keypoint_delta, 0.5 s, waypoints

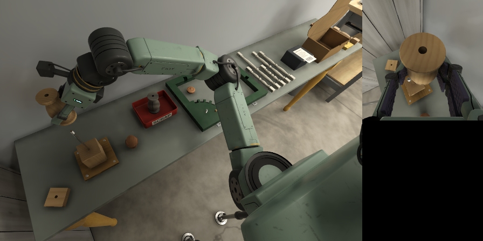R -289 404 271, -70 71 -7, -11 0 99, 53. Base. Camera 690, 7 85 53, 100 -8 0

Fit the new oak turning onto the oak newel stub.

R515511466498499512502499493 B500500500
